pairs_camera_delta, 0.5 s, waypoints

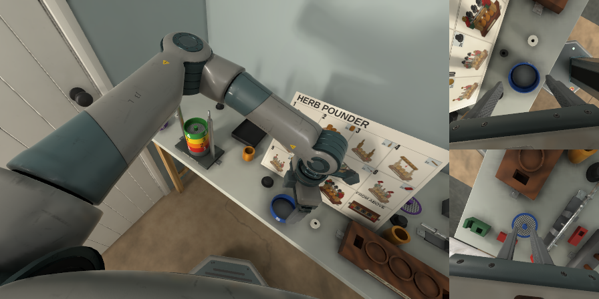R 690 360 416, 0 61 79, 29 -76 59, 31. L 200 164 567, 0 61 79, -11 78 -61, 106. Base. Head 8 52. Camera 622, 0 -61 -79

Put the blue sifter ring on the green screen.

R: position x=+2 y=+30 z=+42 rotation rx=+0.1 ry=+0.0 rz=+0.0 | L: position x=+0 y=+31 z=+39 rotation rx=+0.1 ry=-0.4 rz=-0.2 | base forward=+0 left=+0 turn_left=+0.0
